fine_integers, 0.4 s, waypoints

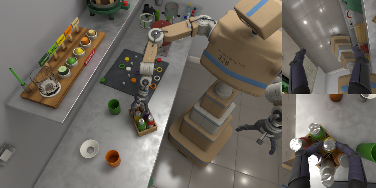R 581 -290 135, 47 17 -86, 34 -94 1, 32, tips 0 -24 146, 0 25 146. L 455 279 443, 0 0 -100, 0 -100 0, 126, tips 0 75 146, 0 -74 147. Base. Camera 1007 155 1260, -40 -39 -83, -69 73 -1
58051,-29048,13505,-29079,-5188,-7841,3185,0,-2381,14578,0,2463,14613,45507,27934,44260,-31398,12,33,12610,0,7455,14602,0,-7407,14654,0,0,0

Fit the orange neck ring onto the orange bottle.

58121,-29033,14625,-29061,-5168,-7707,4036,0,-2876,14579,0,2833,14614,45461,27867,44302,-31406,7,11,12610,0,7455,14602,0,-7407,14654,2,4,0
